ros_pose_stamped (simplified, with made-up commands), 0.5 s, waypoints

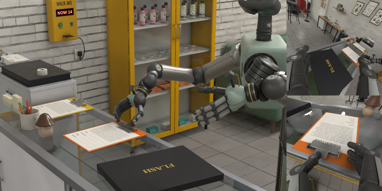R 646 27 34, 38 74 -56, 91 -41 7, 69, tips 0 -44 145, 23 43 147, 0 43 147, -23 43 147. L 295 569 302, 95 -12 -29, -2 -95 31, 126, tips 0 76 145, 23 -74 147, 0 -74 147, -23 -74 147. Camera 277 2043 798, 13 -94 -30, -99 -14 -1
right_pose: {position: {x: 0.6460, y: 0.0267, z: 0.0335}, orientation: {x: -0.733, y: -0.493, z: -0.412, w: 0.226}}
right_gripper: {position: 0.0693}
right_thumb: {thumb_x: 0.0000, thumb_y: -0.0442, thumb_z: 0.1448}
right_index: {index_x: 0.0230, index_y: 0.0429, index_z: 0.1465}
right_middle: {middle_x: 0.0000, middle_y: 0.0428, middle_z: 0.1465}
right_ring: {ring_x: -0.0230, ring_y: 0.0428, ring_z: 0.1465}
left_pose: {position: {x: 0.2950, y: 0.5693, z: 0.3018}, orientation: {x: 0.799, y: 0.083, z: 0.580, w: 0.132}}
left_gripper: {position: 0.1261}
left_thumb: {thumb_x: 0.0000, thumb_y: 0.0758, thumb_z: 0.1449}
left_index: {index_x: 0.0230, index_y: -0.0741, index_z: 0.1465}
left_middle: {middle_x: 0.0000, middle_y: -0.0741, middle_z: 0.1465}
left_ring: {ring_x: -0.0230, ring_y: -0.0741, ring_z: 0.1465}

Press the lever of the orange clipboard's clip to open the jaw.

right_pose: {position: {x: 0.6483, y: 0.0310, z: 0.0214}, orientation: {x: -0.704, y: -0.540, z: -0.395, w: 0.239}}
right_gripper: {position: 0.0703}
right_thumb: {thumb_x: 0.0000, thumb_y: -0.0448, thumb_z: 0.1451}
right_index: {index_x: 0.0230, index_y: 0.0426, index_z: 0.1465}
right_middle: {middle_x: 0.0000, middle_y: 0.0426, middle_z: 0.1465}
right_ring: {ring_x: -0.0230, ring_y: 0.0426, ring_z: 0.1465}
left_pose: {position: {x: 0.2954, y: 0.5695, z: 0.3019}, orientation: {x: 0.799, y: 0.083, z: 0.580, w: 0.132}}
